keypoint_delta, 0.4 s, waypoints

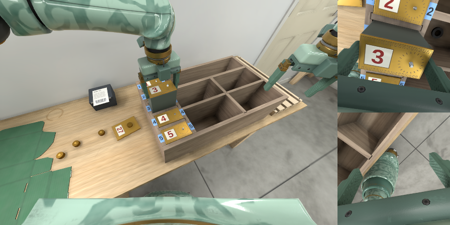R 372 263 276, -1 100 0, 98 1 -21, 110. L -26 301 312, 1 100 1, 92 -1 40, 98. Base. Head 0 54. Camera 546, 0 81 58, 100 0 0

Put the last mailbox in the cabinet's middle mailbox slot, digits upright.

R500500500 L501553500490500495508499504
